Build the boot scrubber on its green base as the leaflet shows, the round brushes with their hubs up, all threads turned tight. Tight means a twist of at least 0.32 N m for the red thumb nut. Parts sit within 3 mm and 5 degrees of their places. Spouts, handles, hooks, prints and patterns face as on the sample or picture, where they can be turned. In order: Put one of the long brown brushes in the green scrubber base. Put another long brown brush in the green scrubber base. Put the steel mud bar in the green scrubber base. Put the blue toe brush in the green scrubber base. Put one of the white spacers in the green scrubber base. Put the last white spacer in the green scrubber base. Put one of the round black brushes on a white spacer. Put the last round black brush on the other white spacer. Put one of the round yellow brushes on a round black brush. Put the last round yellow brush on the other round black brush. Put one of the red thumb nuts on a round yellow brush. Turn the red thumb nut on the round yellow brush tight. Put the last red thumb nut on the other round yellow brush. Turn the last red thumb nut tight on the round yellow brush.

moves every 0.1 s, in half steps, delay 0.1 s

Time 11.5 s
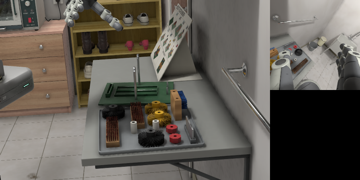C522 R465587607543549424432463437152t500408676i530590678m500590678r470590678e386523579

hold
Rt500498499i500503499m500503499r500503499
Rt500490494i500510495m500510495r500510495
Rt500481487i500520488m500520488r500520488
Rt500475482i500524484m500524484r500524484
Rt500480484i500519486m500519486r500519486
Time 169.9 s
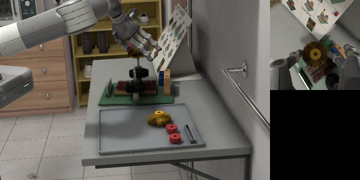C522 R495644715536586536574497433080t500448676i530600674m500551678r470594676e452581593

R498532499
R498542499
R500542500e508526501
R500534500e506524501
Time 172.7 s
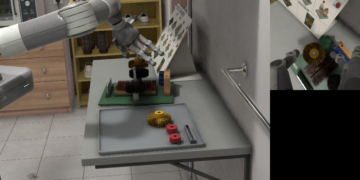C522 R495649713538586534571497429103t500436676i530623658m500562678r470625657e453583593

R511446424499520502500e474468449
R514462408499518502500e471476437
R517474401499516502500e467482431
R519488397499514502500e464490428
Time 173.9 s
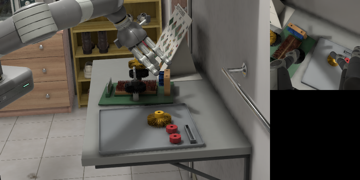C522 R506640649546587518542497409103t500436676i530623659m500562678r470625657e428576551

R517524401498514499500e456516455
R516538404498516499500
R515550411500518500500
R512566427500520500500
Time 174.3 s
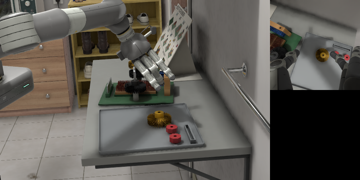C522 R510646627548587513531497405103t500436676i530623659m500562678r470625657e418580541

R510576443499520497500e491536481
R506578466499518497500e501538487
R501570483499514497500e509534495
R500550496499510497500e509522500
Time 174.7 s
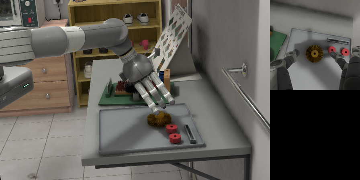C522 R512663616550586507518497402103t500436676i530623659m500562678r470625657e415588536

R500532500
R500514500500502500500
hold
hold
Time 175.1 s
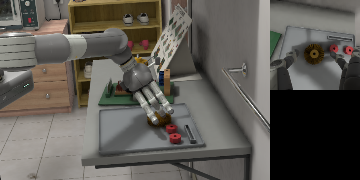C522 R512669616551586505514497401103t500436676i530623659m500562678r470625657e417592536

R500506500t500504500i500502498m500496500
R500514500i500501499m500493500r500499501
R498522499t500503500i500502498m500497500r500499500
R498526499t500505500i500502498m500492500r500499501
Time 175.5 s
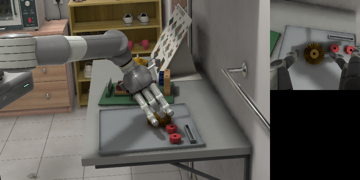C522 R512671615551586505514497401096t500438676i530622660m500558678r470624657e417592536

R500528500t500512500i500498501m500482499r500496503
R500526500t500499500i500504496m500502500r500504496
R499522502t500497500i500505496r500503497
R497518501t500494500i500508493m500512500
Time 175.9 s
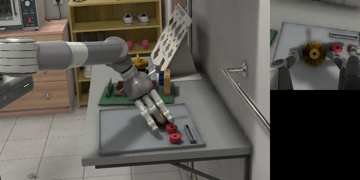C522 R512677615551586505514497401085t500443676i530619662m500551678r470622659e418595536

Rt500497500i500505496m500505500
Rt500499500m500501500
hold
R502500501
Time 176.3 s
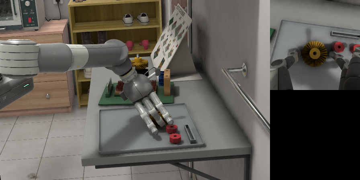C522 R512678615551586505514497401096t500440676i530624658m500559678r470624657e418597536

Rt500505500i500501499m500496500
R500500500m500489500
Rt500508500m500495500
Rt500502500m500495500
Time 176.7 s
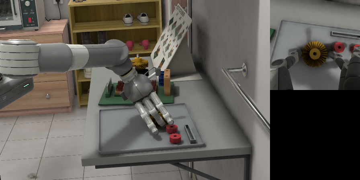C522 R512678616551586505514497401086t500443676i530623659m500553678r470624657e418597536

Rt500501500m500496500
Rm500499500
Rt500507499i500500499m500489499r500498502
Rt500515499i500497503m500478497r500493506
Rt500520498i500493506m500471495
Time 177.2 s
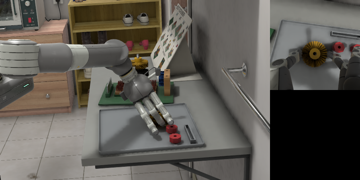C522 R512678615551586505514497401080t500446676i530621660m500549678r470623658e418597536

Ri500492506m500473495r500492506
R500498500t500519498i500492506r500492506
R500490500t500517498i500493505m500476496r500492506
R500478500t500516499i500493504m500478497r500492505
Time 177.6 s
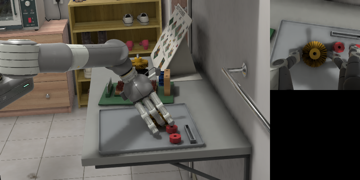C522 R512678616551586505514497401078t500447676i530612667m500548678r470613666e418597536

R499456502500498500500t500515499i500495503m500479497r500492505
R496438505500496500500t500514499i500495503m500480498r500492505e489470500
R494418513500496500500i500494503r500492505e490462502
R492408523500494500500t500513499m500481497r500493504
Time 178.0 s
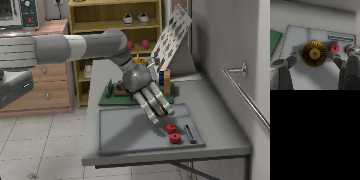C522 R511667616551586506516497401078t500447676i530605671m500549678r470604672e417592536

R486410537500494500500i500495502m500480497r500496502
R479416552500494500500t500514499i500495502m500479497
R475428568499494502500i500495502r500498500
R473440578499494502500e526466535
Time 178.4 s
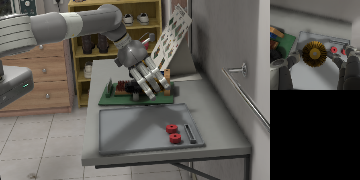C522 R508648626551586508521497402078t500447676i530598675m500549678r470598675e416581539

R469452585500494500500i500497501r500497501
R467462590500494500500
R465470594500496500500
R465476594500496500500
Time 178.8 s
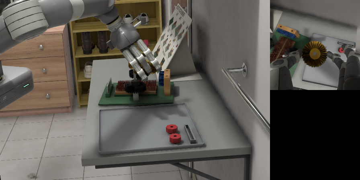C522 R500638645550586510525496403078t500447676i530594676m500549678r470595676e423573548

R466482592502494501500t500519498m500472495e540484554
R468492589502494501500t500521497m500470494e541492555
R474508574500494500500m500469494e536498548
R480520555501494498500
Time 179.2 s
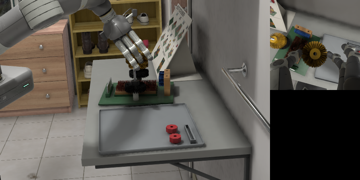C522 R493635665549586511528497404078t500447676i530594676m500549678r470595676e432568561

R487524529
R494522508502496501500
R499512502
R501504498
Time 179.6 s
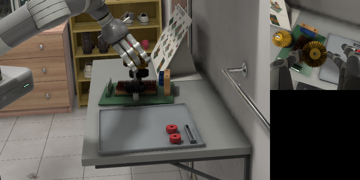C522 R491640671549586513531497405078t500447676i530594676m500549678r470595676e436569566

R498500499500500500500
hold
R500500500
R500502500
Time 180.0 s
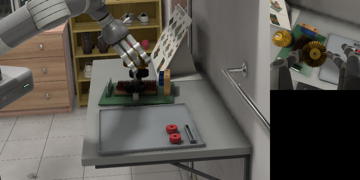C522 R491640671549586513531497405078t500447676i530594676m500549678r470595676e436570566

R498506499
R498508499
R500508500
R500508500
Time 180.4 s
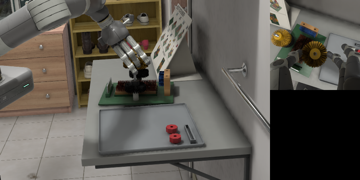C522 R491642671549586513531497405078t500447676i530594676m500549678r470595676e436570566

R500508500
R498506499
R498506499
hold
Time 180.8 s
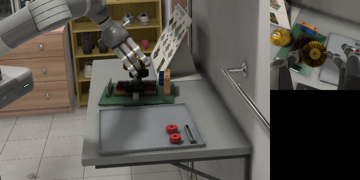C522 R491643671549586513531497405078t500447676i530594676m500549678r470595676e436571566

hold
hold
R500506500
R500516500
R500532500
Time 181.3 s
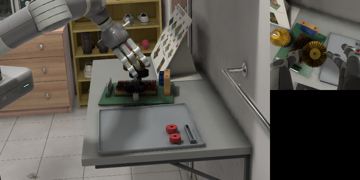C522 R491644671549586513531497405078t500447676i530594676m500549678r470595676e437572566

R500542500498500499500
R500540500
R500534500e511522500
R498524499
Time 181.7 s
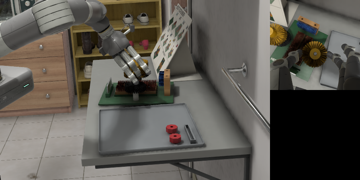C522 R491652671549586513531496405078t500447676i530594676m500549678r470595676e439574567

R500516500
hold
hold
hold
